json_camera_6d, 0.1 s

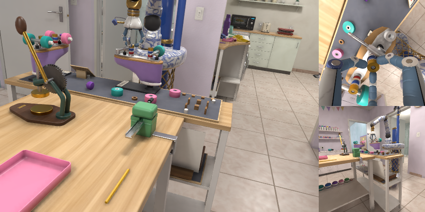R -140 -303 1295, -9 92 38, 23 -36 91, 28, tips 0 -20 131, 24 6 133, -17 13 133. Base. Camera 1246, 10 -92 -39
{"arm": {"position": [-0.140, -0.303, 1.295], "rotation": [-0.968, -0.171, 0.182, 0.233, -0.356, 0.905], "gripper": 0.028, "thumb": [0.000, -0.020, 0.131], "index": [0.024, 0.006, 0.133], "middle": [-0.017, 0.013, 0.133]}, "base": [0.000, 0.000, 0.000]}

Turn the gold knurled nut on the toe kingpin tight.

{"arm": {"position": [-0.140, -0.304, 1.295], "rotation": [-0.972, -0.164, 0.167, 0.216, -0.359, 0.908], "gripper": 0.030, "thumb": [0.000, -0.022, 0.132], "index": [0.022, 0.008, 0.133], "middle": [-0.020, 0.013, 0.133]}, "base": [0.000, 0.000, 0.000]}
